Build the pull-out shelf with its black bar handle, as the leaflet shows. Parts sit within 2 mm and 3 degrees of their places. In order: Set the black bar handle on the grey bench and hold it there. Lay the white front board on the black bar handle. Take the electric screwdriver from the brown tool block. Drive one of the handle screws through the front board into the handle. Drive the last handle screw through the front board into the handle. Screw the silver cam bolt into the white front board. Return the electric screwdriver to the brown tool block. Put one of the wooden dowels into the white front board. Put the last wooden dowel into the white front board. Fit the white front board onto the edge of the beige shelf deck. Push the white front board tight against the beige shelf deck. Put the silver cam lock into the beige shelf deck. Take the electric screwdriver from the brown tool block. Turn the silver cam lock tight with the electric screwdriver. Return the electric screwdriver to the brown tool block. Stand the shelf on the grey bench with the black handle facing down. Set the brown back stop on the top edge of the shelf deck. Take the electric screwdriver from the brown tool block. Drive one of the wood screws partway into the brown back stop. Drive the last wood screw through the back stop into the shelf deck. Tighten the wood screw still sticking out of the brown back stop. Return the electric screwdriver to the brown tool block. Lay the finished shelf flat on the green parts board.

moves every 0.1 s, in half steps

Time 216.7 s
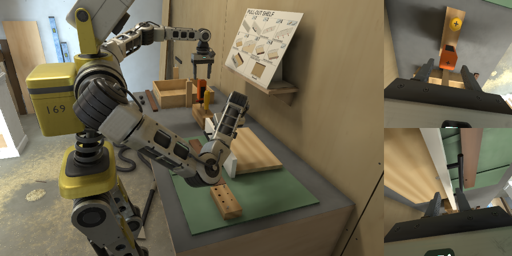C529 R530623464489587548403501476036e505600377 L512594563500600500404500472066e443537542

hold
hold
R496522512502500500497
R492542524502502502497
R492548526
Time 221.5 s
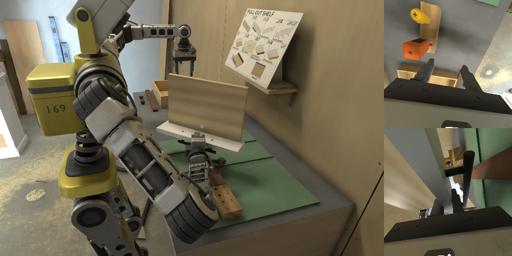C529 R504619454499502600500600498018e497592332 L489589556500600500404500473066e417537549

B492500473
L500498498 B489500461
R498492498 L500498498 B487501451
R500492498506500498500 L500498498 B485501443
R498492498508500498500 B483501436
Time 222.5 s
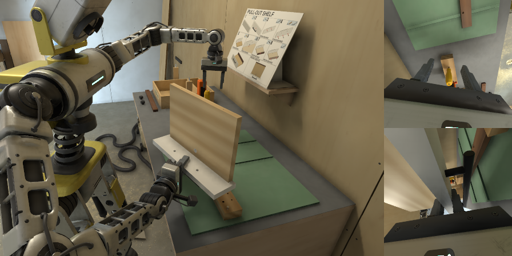C529 R493619412542501591499600500018e435592305 L524589510500600500401500517066e456537535

B481501430
B483501435
B485501441
B487501449
L498500502 B489500459
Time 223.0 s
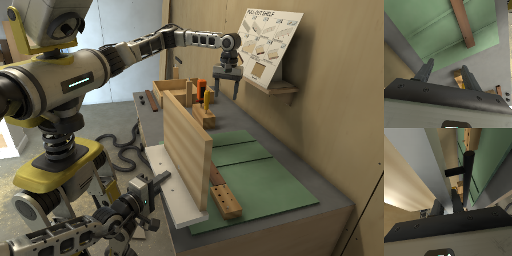C529 R480619392562500578499600500018e398592302 L534589480500600500408500540066e474537521

R498494502504500496500 B492500470
L498500502 B495500482
R502492504 B498500493
R502492504502498496500 L500500504
R500492502
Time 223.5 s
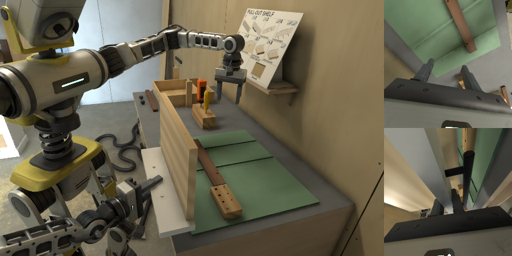C529 R476619388567500574499600501018e388592303 L534589472500600500411500545066e477537517

hold
R498492500500500494500
hold
hold
hold
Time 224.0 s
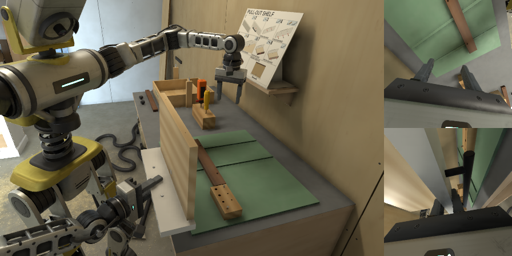C529 R476619388567501574499600500018e388592303 L535589473500600500411500545066e477537517

R498518500
R498540498
R498554498
R500548498502502496500
R498552500
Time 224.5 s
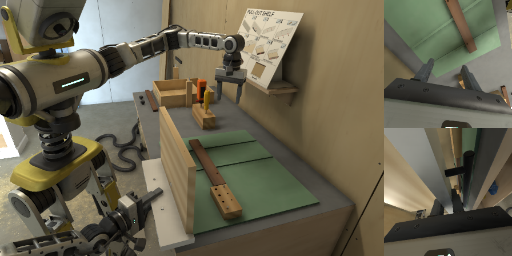C529 R476633387567500574500600500018e390596306 L535589473500600500411500545066e477537517

R498552500
R500548500
R500542500
R500534500
R500526500
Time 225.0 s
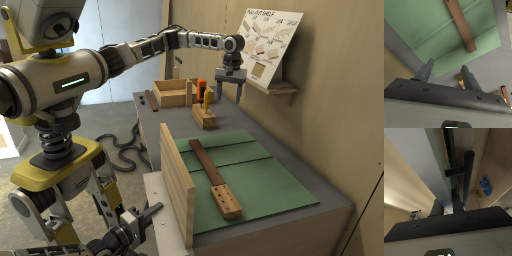C529 R476646387567500574500600500018e392602312 L535589473500600500411500545066e477537517

R500510500
R498498502
hold
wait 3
R500490500
hold
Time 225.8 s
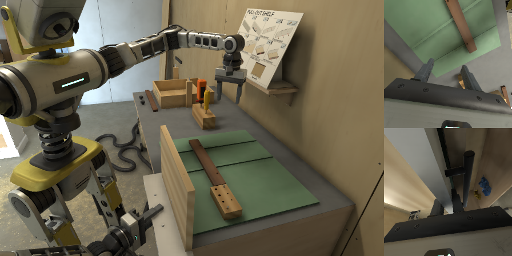C529 R476648387567501574499600500018e393603313 L535589473500600500411500545066e477537517

R500490500
hold
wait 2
R500498500
R500502500
R498504502
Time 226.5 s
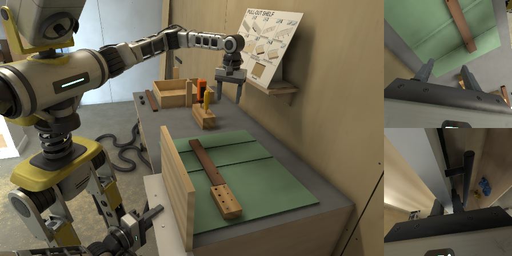C529 R476648387567500574499600500018e393603313 L535589473500600500411500545066e477537517

R498502502
R498504502
R500504502
hold
hold
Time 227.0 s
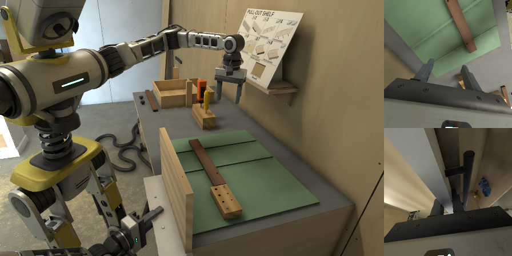C529 R476650387567499574501600500018e393604314 L534589473500600500411500545066e477537517

hold
R500496500502500496500
hold
hold
hold
R500500500500500502516
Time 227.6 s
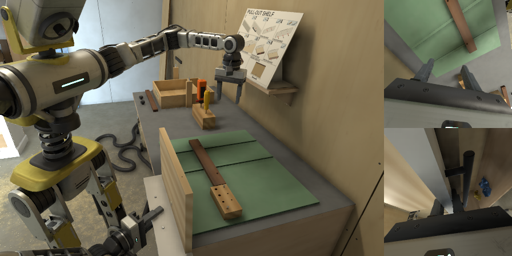C529 R476650387567499574501600500018e393604314 L534589473500600500411500545066e477537517

hold
hold
hold
hold
hold
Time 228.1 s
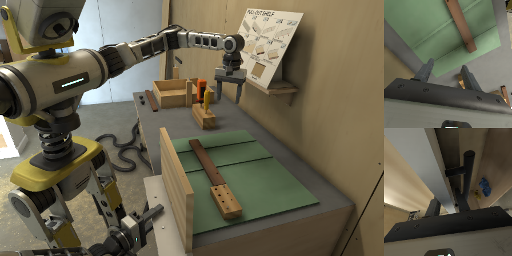C529 R476650387567499574501600500034e393604314 L534589473500600500411500545066e477537517

hold
hold
R500502500
R500504500500500502500
R500504500
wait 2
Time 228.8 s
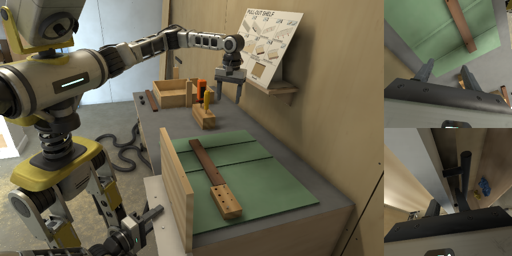C529 R476651387567500574500600500034e394604314 L534589473500600500411500545066e477537517

R496500498 L498504500500498500500
R484502488 L488522496500490500500
R468502478 L476544490500478500500
R460502474 L466564486500468500500
R458500474 L460574484500464500496
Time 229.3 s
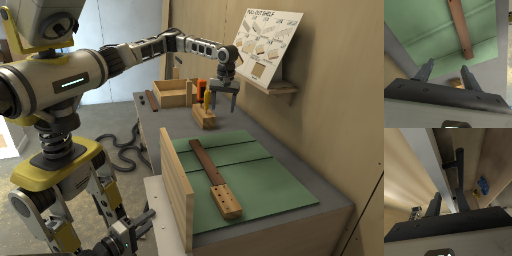C529 R470651383568500574500600500034e389603312 L530598471500600500405500531066e476540519

R464500476 L462566484500468500500
R472500480 L468556488500474500500
R484500490500500500500 L472554488500474500500
L470556488498472500500
L470556488498472500500
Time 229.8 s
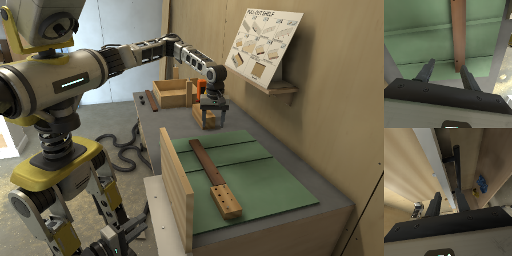C529 R464651379568500574500600500034e384600309 L520617467500600500400500501062e475545521

L468556488500472500500
L464564484500470500500
L462570484500466500500e506526498
L468560486500470500500
L476542490498478500500
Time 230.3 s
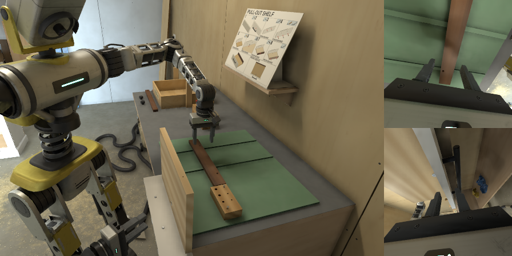C529 R464651379568500574500600500034e384600309 L511632463500600500403500475062e476550520

L488522494
hold
L500500500500500500500
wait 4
L502518502
L502538502502500502500
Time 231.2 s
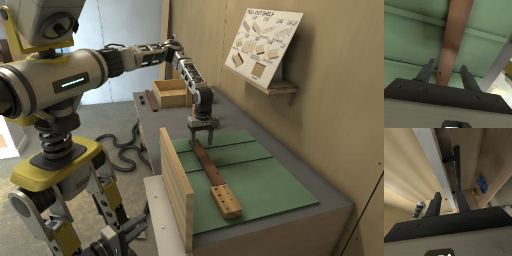C529 R464651379568500574500600500034e384600309 L510636463500600500404500471062e477551520

L500544500
L500538500
L500534500
L500530500
L500518500
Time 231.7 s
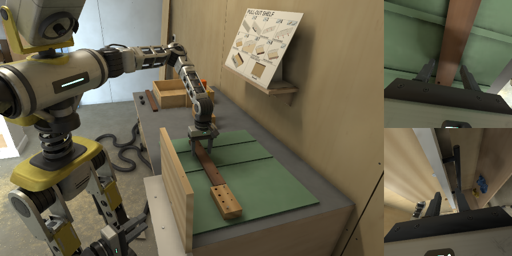C529 R464651379568500574500600500034e384600309 L510646463499600501404500471062e480554516

hold
hold
L500498500500498500460
L500498500500498500460
L500500500500500500460
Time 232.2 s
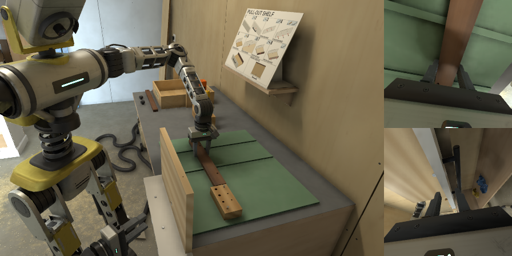C529 R464651379568500574500600500034e384600309 L510648463499600501405500470044e480554516

L500500500498500500490
L500500500498500500490
L500500500500500500490
hold
hold
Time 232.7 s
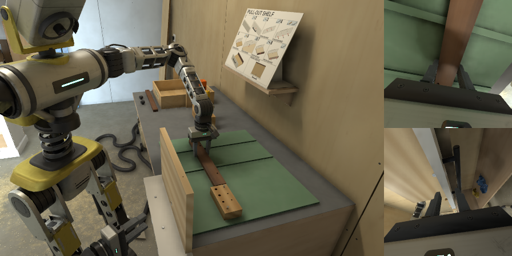C529 R464651379568500574500600500034e384600309 L510648463500600501405500470044e480555516

hold
hold
R500474500 L500474498
R500444500 L498444496
R500418498 L496420486
R502400498 L492404474
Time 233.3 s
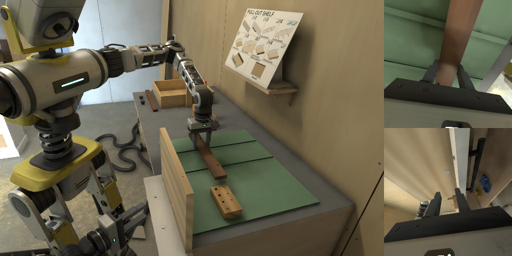C529 R464637379568500574500600500034e381595305 L509634461500600500405500470044e478552519

R502388498 L490394468
R502384498 L488388464
R502382498 L488386462e508466488
R502382498 L488386460e510460486
R500384498 L488388460
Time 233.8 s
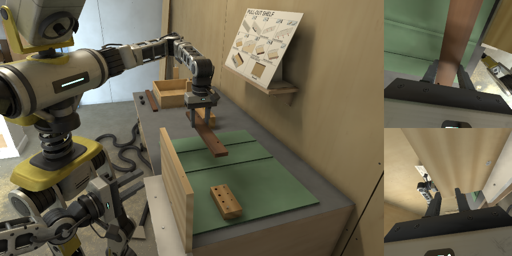C529 R464605378568501574499600500034e375580296 L506603451500600500405500470044e478544518

R500384500 L486392460
R502384500 L483414452
R504390498 L481444444
R510414490500498500500 L481472440
R518440482500494500503 L481492440e523474454
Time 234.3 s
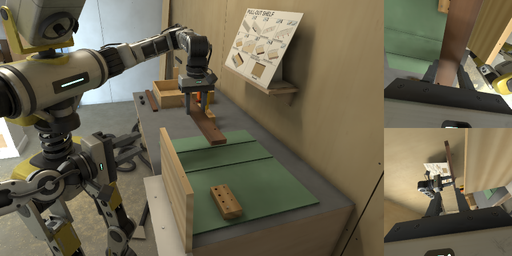C529 R466577377567501574499600499034e373565292 L501586436500600501405500470044e484535507

R530468472500490498500 L481500438
R538492466502488498500 L479500436
R536514468502490500500 L477500432
R528532472500492500500 L475500428
R518558482 L473498416e521480422
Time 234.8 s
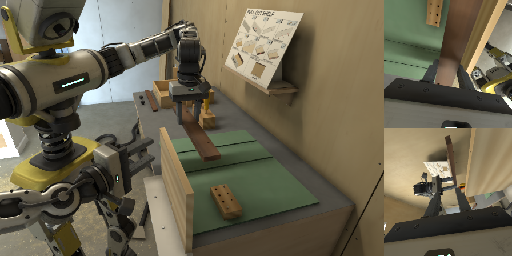C529 R474580369560500580500600500037e381558291 L494586417499600501405500470044e491530491

R510576492 L471498410e517478416
R504570496 L475500426
R502550498 L483500450
R502526500 L492500478
L496498494
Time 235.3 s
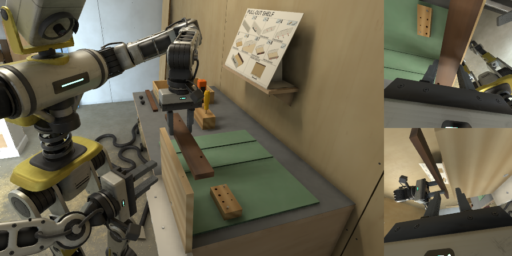C529 R475594368560500580500600500037e384565292 L490587403499600501405500470044e494527475

hold
hold
hold
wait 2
L478508492
L456516483
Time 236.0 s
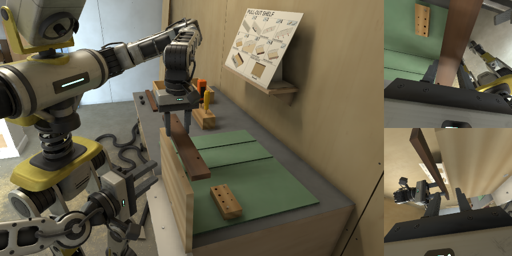C529 R475594368560500580500600500037e384565292 L486588402499600501405500470044e494527474

L450520479
L458520482
L474522490
L490522496
L498514498
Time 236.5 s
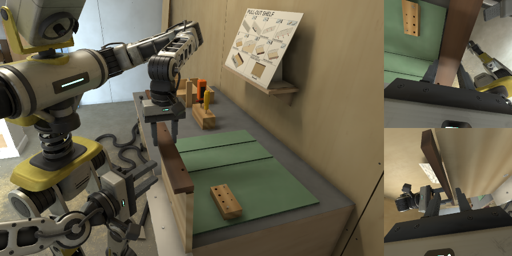C529 R475594368560500580500600500037e384565292 L478593399500600501405500470044e495528468

L500504500
hold
hold
L502502500
L502506498
hold
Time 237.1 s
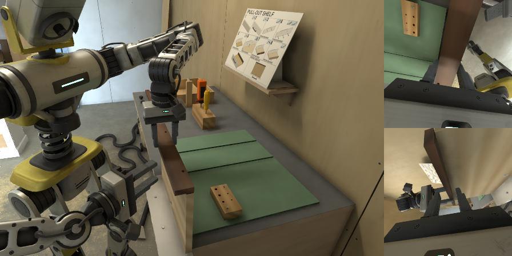C529 R475594368560500580500600500037e384565292 L479594399499600500405500470044e495529468

hold
hold
R512500516500500500495
R524500532 L500498500
R524500536
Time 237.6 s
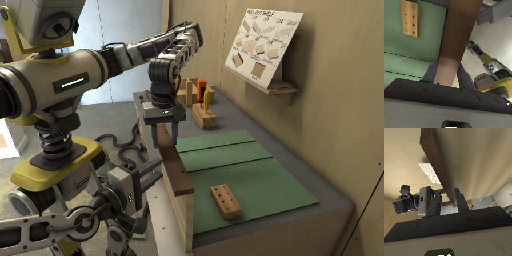C529 R479594373560500580500600500032e388567293 L479595399500600500405500470044e495529468

R518500528 L500500500
R516500522
R514500518
R514500518
R512500516
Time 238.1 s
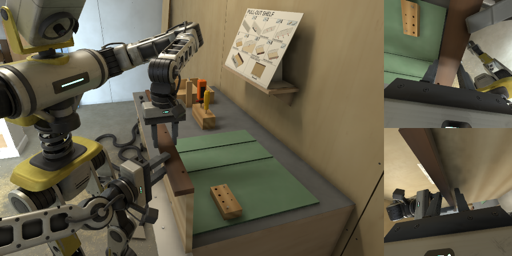C529 R483593378560500580500600500032e394570295 L479595399500600500405500470044e495529468

R506500510
hold
hold
R500500500500500500468
hold
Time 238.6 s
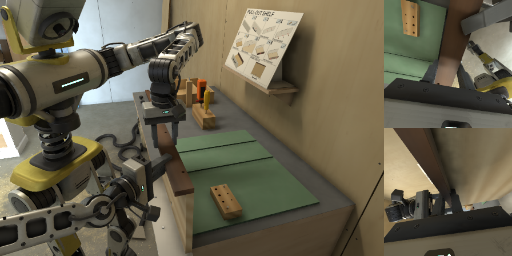C529 R483593379560500580500600500014e395570295 L479595399500600500405500470044e495529468

hold
hold
hold
hold
L500500500500502500516
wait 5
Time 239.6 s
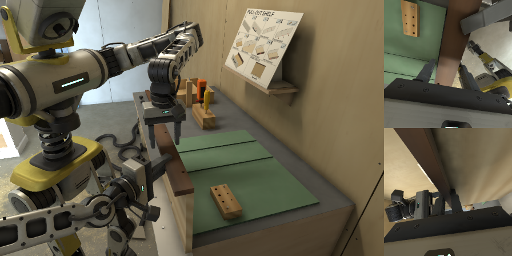C529 R483593379560500580500600500014e395571295 L479595399500600500404500471060e495529468

L500474504e494482508
L502452516e490472522
L513458552e489482558
L521476590
L523486612
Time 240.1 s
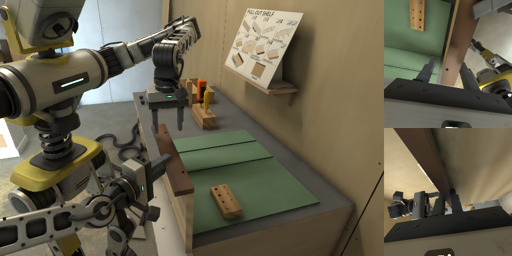C529 R483593379560500580500600500014e395571295 L480587407500600500404500471060e492526480

L523490618
L525492618
L527492620
L525492620e435540611
L525494618502500500510e429542599
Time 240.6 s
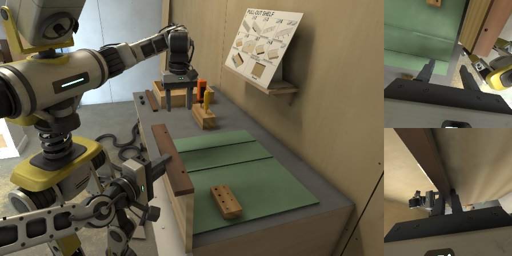C529 R483593379560500580500600500014e395570295 L487584439500600500404500471060e480535514

L523496610
L521500598
L519500580
L517500568
L519500578
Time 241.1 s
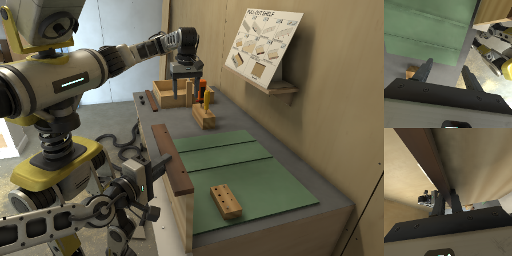C529 R483593379560500580500600500014e395570295 L493583467500600500404500471070e463547530

L521500596500500500500
L523500606
L521500604
L519502588e462532512
L517502572
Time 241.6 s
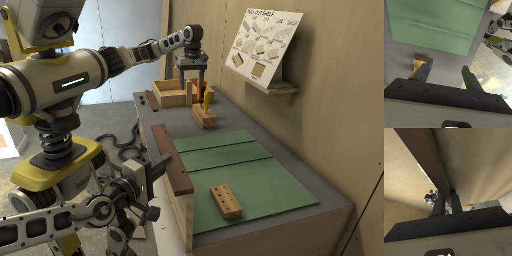C529 R483593379560500580500600500014e395570295 L498584493499600499404499471070e449557537

L517500572
L517502582e468498510
L521508598e462484512
L525512610e466480510
L527514616e474474508
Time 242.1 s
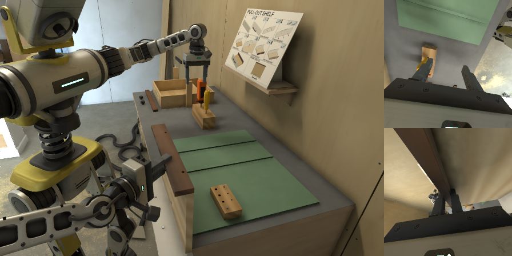C529 R483593379560500580500600500014e395570295 L504585518499600499404499471070e440556539

L525518618502502498500e486480504
L525520618e498488502
L527522616e512494498
L525522608
L523520598
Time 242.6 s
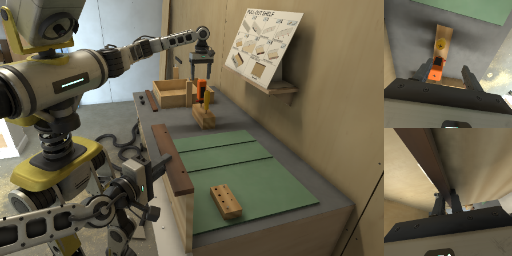C529 R483593379560500580500600500014e395571295 L510590550499600500404499472070e441553539

L519516576
L515510550
L508504524
L504502506
hold
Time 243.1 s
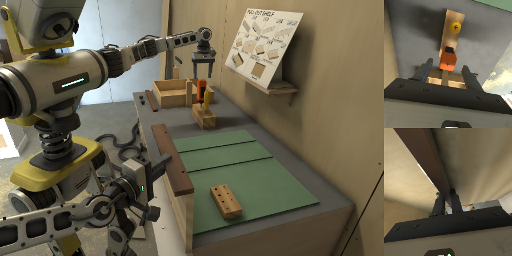C529 R483593379560500580500600500014e395571295 L513593562500600500404500472070e446552538

hold
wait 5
L502500500
hold
hold
hold
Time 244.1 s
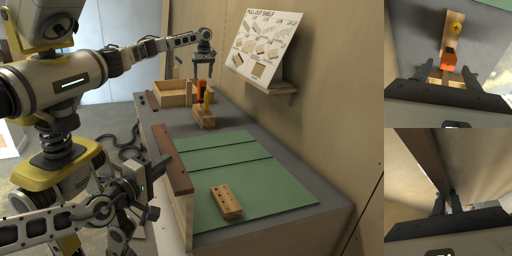C529 R483593379560500580500600500014e395571295 L513593562500600500404500472070e447552538

L500528504500500500494
L500556508
L498570510
L498570506
L498562504
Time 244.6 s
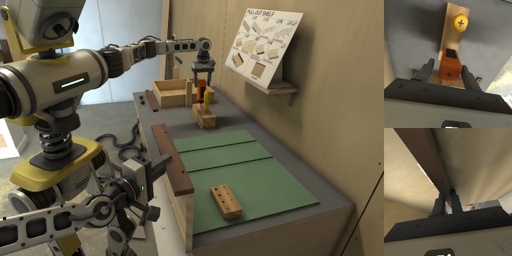C529 R483593379560500580500600500014e395571295 L513605563500600500404500472064e445552538

L500548502
L500526500
L500508500
hold
L502500500500500500460
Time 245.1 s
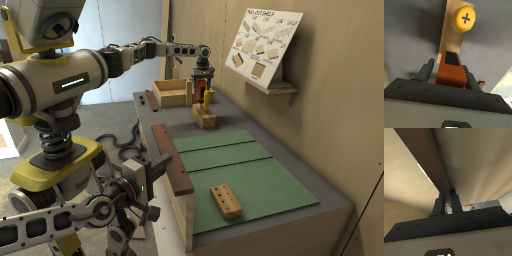C529 R483593379560500580500600500014e395571295 L513613564500600500404500472064e445552538

L502500500498500500460
L500500500500500500460
L502500500500500500490
L502500500500500498490
L502500500500500498490
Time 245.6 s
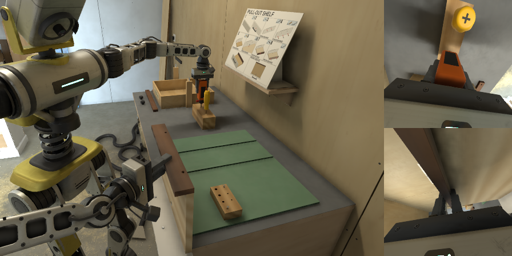C529 R483593379560500580500600500014e395571295 L513614564499600500404499472042e446552538

hold
hold
hold
hold
L502472500
L502442500
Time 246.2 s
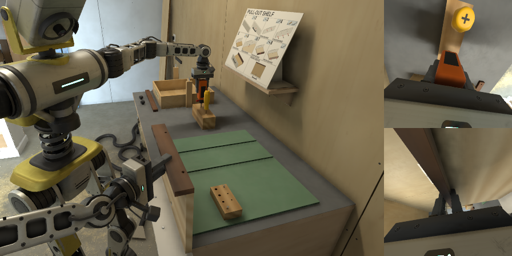C529 R483593379560500580500600500014e395571295 L513613564499600500404499472042e446552538

L500418498
L496412492
Re500498500 L472436462e462508510
L447468427
L439490405
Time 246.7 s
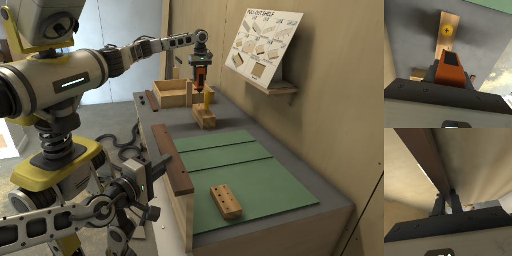C529 R483593379560500580500600500014e395570295 L507594555501600500404501472042e437553540

L445496391
L461498382e464512502
L473498378
L477500376
L477500374
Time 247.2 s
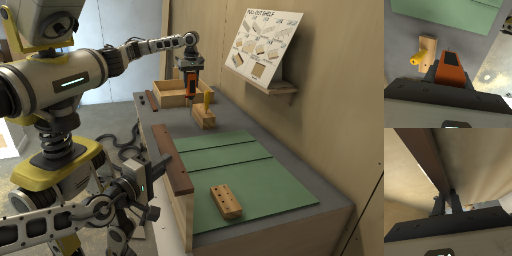C529 R483593379560500580500600500014e395570295 L497594527501600500404501472042e428555541

L479500374
L479500376e540500496
L479500376e556500491
L479500374e570494487
L485500374
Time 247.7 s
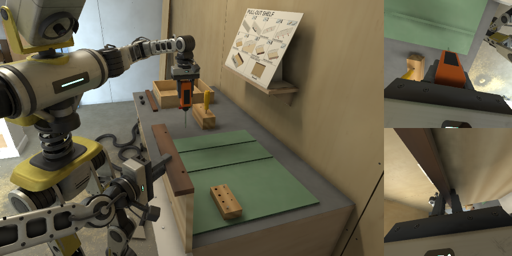C529 R483593379560500580500600500014e395571295 L491594490501600500404501472042e440554540

L493500374
L503500374
L513500374
L525500376
L535500378e609484409
